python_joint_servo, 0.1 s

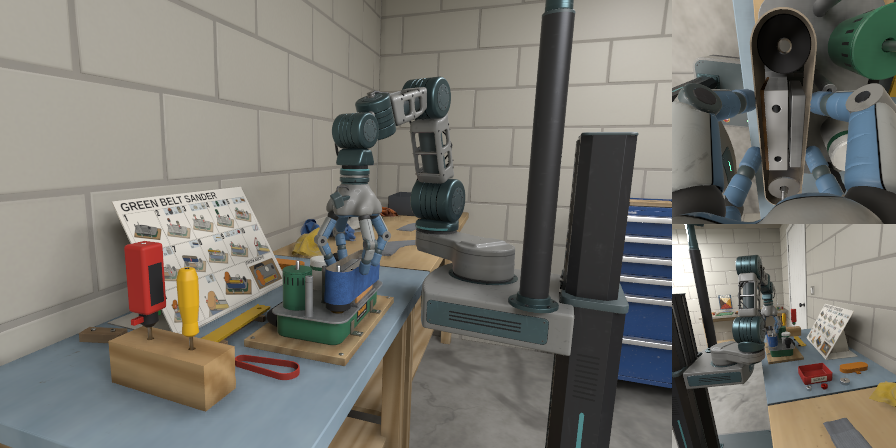R joints 33 -111 12 103 0 65 116, 278 263 147, 0 0 -100, 78 -63 0, 76, tips 0 -48 157, 45 0 156, 0 47 157, -49 0 158. Torso joints 573. Base. Camera -93 1059 370, 45 -88 -17, -89 -46 1
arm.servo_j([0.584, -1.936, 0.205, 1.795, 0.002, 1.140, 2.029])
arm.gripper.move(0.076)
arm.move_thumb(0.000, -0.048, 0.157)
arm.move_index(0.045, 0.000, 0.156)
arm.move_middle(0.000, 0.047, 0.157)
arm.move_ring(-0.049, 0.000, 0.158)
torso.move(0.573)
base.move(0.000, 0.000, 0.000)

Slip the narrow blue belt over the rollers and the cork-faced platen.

arm.servo_j([0.584, -1.929, 0.229, 1.806, -0.005, 1.110, 2.027])
arm.gripper.move(0.061)
arm.move_thumb(0.000, -0.045, 0.156)
arm.move_index(0.046, -0.001, 0.157)
arm.move_middle(0.000, 0.044, 0.157)
arm.move_ring(-0.044, 0.000, 0.157)
